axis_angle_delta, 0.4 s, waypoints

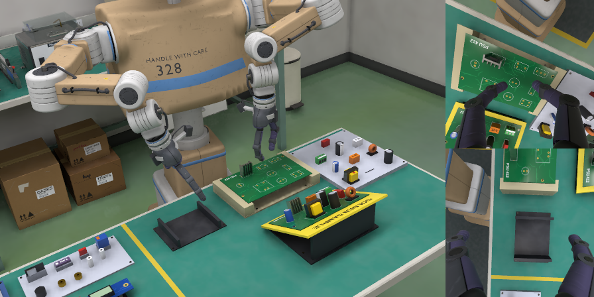R 393 -139 113, -8 33 -94, 98 19 -2, 126, tips 0 -91 135, 0 90 136. L 336 122 96, 0 0 -100, -58 81 0, 43, tips 0 30 146, 0 -29 146. Base. Camera 1539 -429 898, -81 28 -51, 38 92 -8

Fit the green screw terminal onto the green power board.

right position: 0.0 0.1 0.0; thumb: 0.0 0.0 -0.1; index: 0.0 0.1 0.0
left position: 0.6 11.4 -0.3; rotation: 0.01 0.00 1.00 43.7; gripper: 4.3; thumb: 0.0 0.1 0.0; index: 0.0 0.0 0.0
base: 0.0 0.0 0.0
